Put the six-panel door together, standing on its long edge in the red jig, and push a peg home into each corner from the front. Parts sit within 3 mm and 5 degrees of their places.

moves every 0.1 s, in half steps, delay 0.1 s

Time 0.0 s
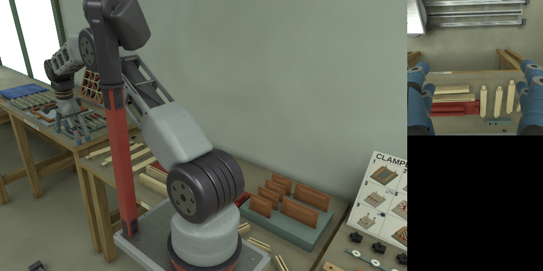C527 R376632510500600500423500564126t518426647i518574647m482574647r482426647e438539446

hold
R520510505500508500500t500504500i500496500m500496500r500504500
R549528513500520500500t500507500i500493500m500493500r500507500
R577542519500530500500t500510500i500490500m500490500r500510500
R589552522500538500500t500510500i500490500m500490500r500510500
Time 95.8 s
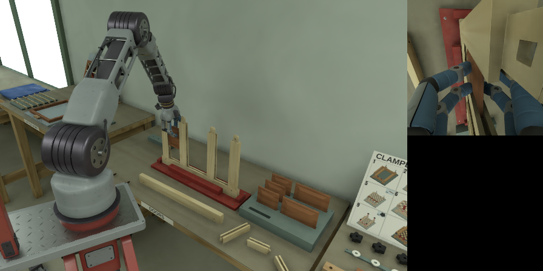C527 R466668577514598515562479576009t518490645i518515646m482514647r482489646e441540506

R500572500
R502554500i501482492m501481492r501515494
R500540500
R500520500
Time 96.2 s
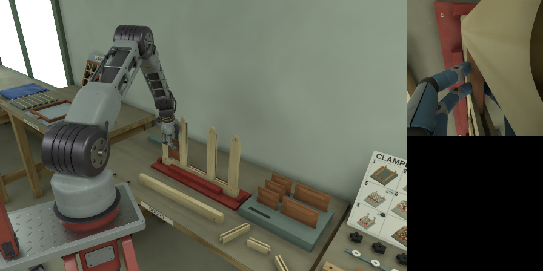C527 R466681577514598515562479576009t518490645i518515646m482514647r482489646e442547510

hold
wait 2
Rt500504498i500491496m500490496r500508497
Rt500499500i500499500m500499500r500501500
Ri500501500m500501500r500499500
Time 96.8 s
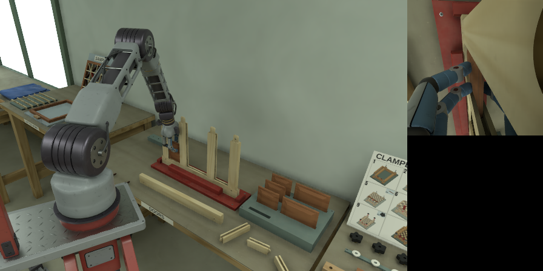C527 R466683577514598516562479576010t518489645i518515646m482515648r482489646e443548510

hold
Rt500499500i500500499m500500499r500499500
Ri500501500m500501500r500499500
Rt500495500i500505500m500505500r500495500
Rt500490501i500509500m500509499r500490500
Rt500488501i500511500m500510499r500487500
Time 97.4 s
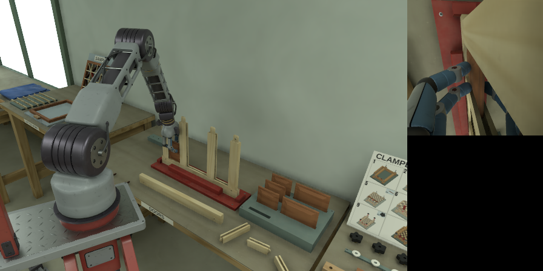C527 R466684577515598516562479576016t518486645i518518647m482517648r482486646e443548510

Rt500487501i500511500m500510499r500487501
Rm500507500
Ri500503500r500495500
hold
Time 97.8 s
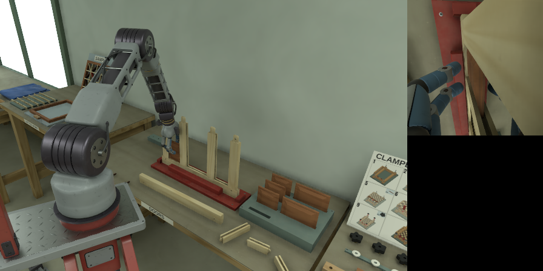C527 R466684577515598516562478576043t518471647i518530647m482529647r482472647e443548510

hold
R500486500r500499500
R500462500
R493438491
